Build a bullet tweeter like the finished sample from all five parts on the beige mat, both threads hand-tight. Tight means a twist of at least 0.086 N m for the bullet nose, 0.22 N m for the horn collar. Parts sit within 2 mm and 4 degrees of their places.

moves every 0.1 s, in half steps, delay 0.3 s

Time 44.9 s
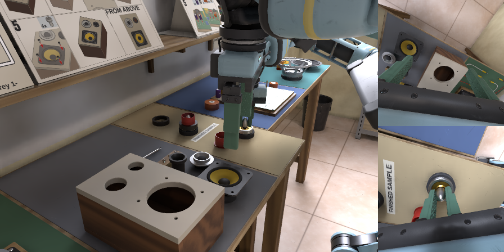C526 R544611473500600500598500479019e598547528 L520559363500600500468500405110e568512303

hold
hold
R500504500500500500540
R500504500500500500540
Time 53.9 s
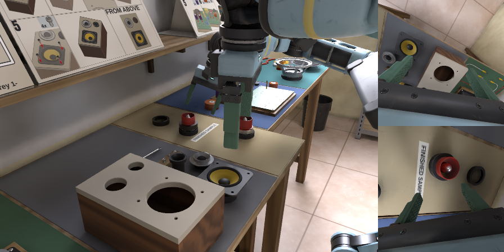C526 R507602489464593503407464506080e594555526 L520559363500600500468500405110e568512303

R444506521541424514500
R447510521545426513500
R447514521548426514500
R449518520549428512500
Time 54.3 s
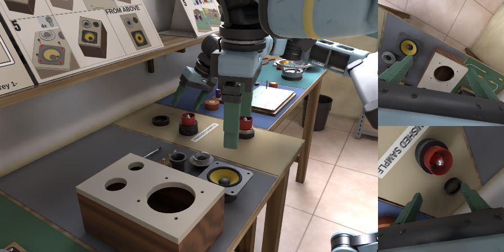C526 R494603494453588503426463443080e591557524 L520559363500600500468500405110e568512303

R454526517546436510500
R463534513538448506500
R474526508524468503500
R488512503510486500500
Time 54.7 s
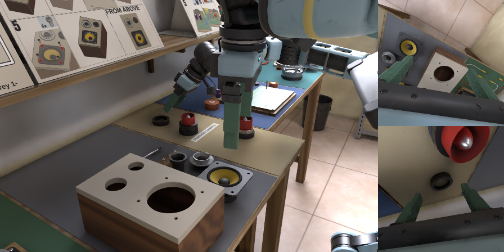C526 R482606499443582505473486405080e588561522 L520559363500600500468500405110e568512303

hold
hold
hold
hold
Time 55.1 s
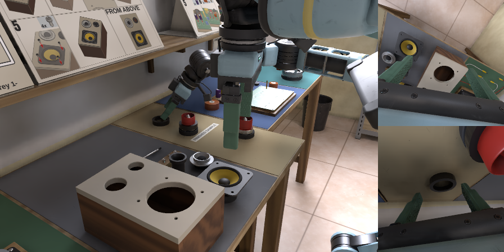C526 R478611500440580504493500400080e585564519 L520559363500600500468500405110e568512303

R489510498
R479518495501500502500
R481522493
R487520499
R493520500
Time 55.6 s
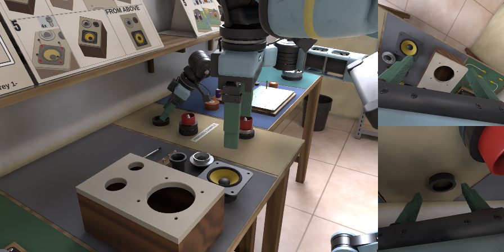C526 R476612500440580504493500400080e584564518 L520559363500600500468500405110e568512303

R496518501
R497512499
hold
hold
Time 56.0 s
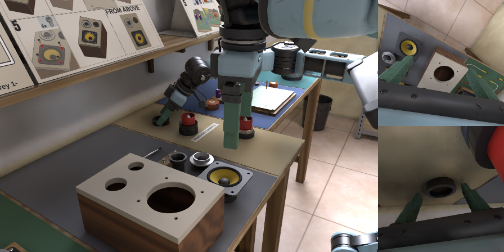C526 R474616499440580504493500400080e582567516 L520559363500600500468500405110e568512303

hold
R500500500500500500460
R500500500500500500460
R500500500500500500460
R500500500500500500460
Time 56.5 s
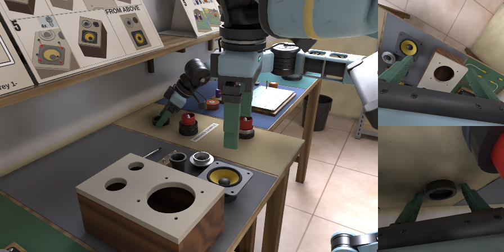C526 R473617499440580504493500400080e582568515 L520559363500600500468500405110e568512303

R500500500500500500490
R500500500500500500490
R506484498500496500490
R516454499502492499500e512466514
R535434495503486498500e530458530
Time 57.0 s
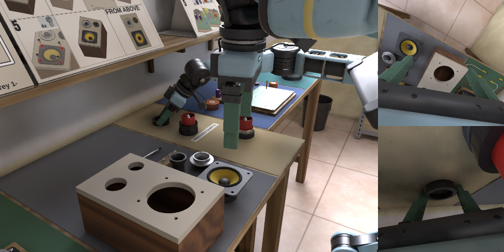C526 R473617499440580505493500400059e582568515 L520559363500600500468500405110e568512303

R561432490501482497500e544464547
R579446485498478497500e558474557
R589456478498476497500e565476557
R592468472496476498500
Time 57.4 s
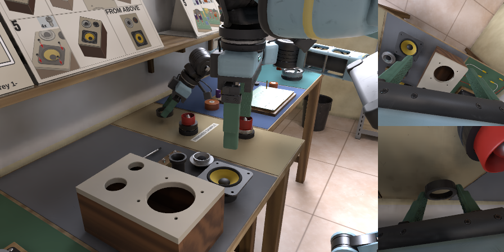C526 R479607498440580501501502400059e585562519 L520559363500600500468500405110e568512303

R594480468496478498500
R595490465499478498500
R596496459499476498500
R595498455497476499500
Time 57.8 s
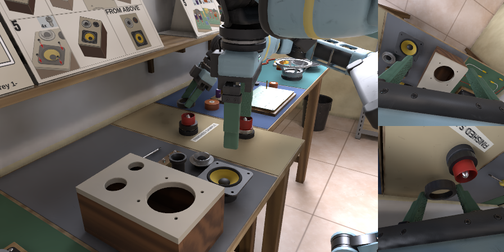C526 R499598493442581489518500402059e599558531 L520559363500600500468500405110e568512303

R593500456497476499500e555500528
R595502455498476501500e553502525
R593502456498476501500e554504519
R587506461498478501500
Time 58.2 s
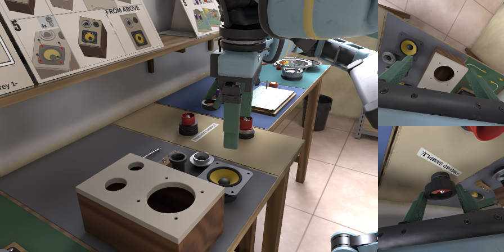C526 R519597484445581479535499406059e612558539 L520559363500600500468500405110e568512303

R574510467500484500500
R552512477500490500500
hold
R503502498
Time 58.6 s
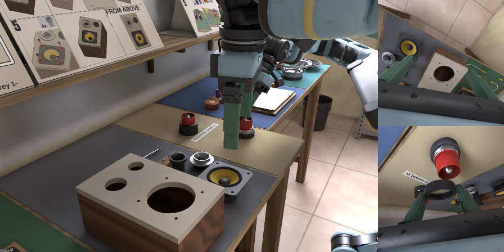C526 R539598475448580470549499413059e624559544 L520559363500600500468500405110e568512303

hold
hold
R500512500502500499500
R499522498
R499522498
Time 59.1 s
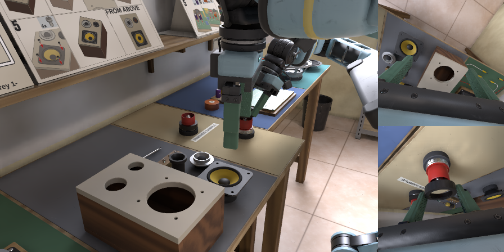C526 R543599473449580468552499415059e627560545 L520559363500600500468500405110e568512303

R500518500
R500518500
R500518500
R500516500
